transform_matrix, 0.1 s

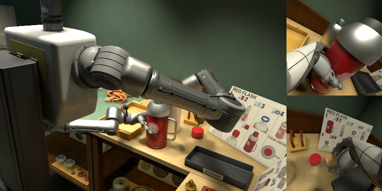R 687 -248 178, 14 19 -97, 80 -60 -1, 45, tips 14 20 134, 27 81 136, 7 80 135, -11 46 60. L 549 -73 101, 19 -92 -34, -98 -20 0, 104, tips 9 12 132, 25 -110 134, 7 -110 135, -11 -109 131. Base. Camera -387 -760 752, 71 59 -38, 65 -76 3
right matrix: 0.584 0.800 0.138 0.687 0.776 -0.600 0.193 -0.248 0.237 -0.005 -0.971 0.178; gripper: 0.045; thumb: 0.014 0.020 0.134; index: 0.027 0.081 0.136; middle: 0.007 0.080 0.135; ring: -0.011 0.046 0.060
left matrix: 0.071 -0.979 0.190 0.549 -0.337 -0.203 -0.919 -0.073 0.939 0.001 -0.344 0.101; gripper: 0.104; thumb: 0.009 0.012 0.132; index: 0.025 -0.110 0.134; middle: 0.007 -0.110 0.135; ring: -0.011 -0.109 0.131
base: 0.000 0.000 0.000

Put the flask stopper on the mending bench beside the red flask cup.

right matrix: 0.636 0.756 0.156 0.707 0.735 -0.654 0.178 -0.273 0.236 0.002 -0.972 0.133; gripper: 0.030; thumb: 0.017 0.065 0.117; index: 0.024 0.056 0.129; middle: 0.006 0.059 0.128
left matrix: 0.067 -0.979 0.193 0.549 -0.337 -0.204 -0.919 -0.073 0.939 -0.004 -0.344 0.101; gripper: 0.091; thumb: 0.007 -0.029 0.133; index: 0.023 -0.072 0.137; middle: 0.005 -0.091 0.135; ring: -0.011 -0.100 0.133
